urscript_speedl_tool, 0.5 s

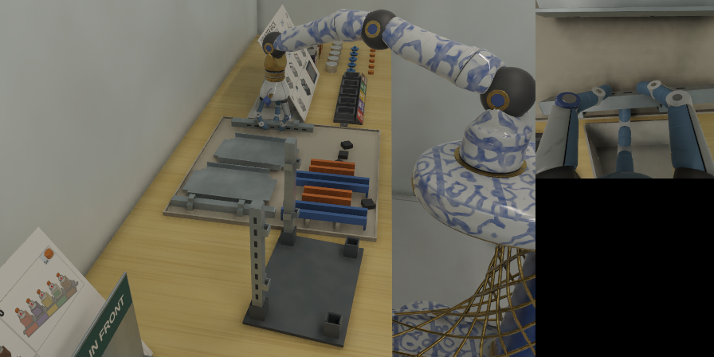R 18 725 1416, 0 100 0, -70 0 71, 33, tips 0 -30 147, 29 11 147, -12 7 143. Base. Camera 749, 0 55 84, 100 0 0

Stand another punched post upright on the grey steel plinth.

speedl(in_tool([-0.004, -0.028, -0.129, -0.01, -0.09, -0.07]), a=5)
rq_move(222)
set_thumb([0.000, 0.000, 0.000])
set_index([0.000, 0.000, 0.000])
set_middle([0.000, 0.000, 0.000])
set_base([0.000, 0.000, 0.000])
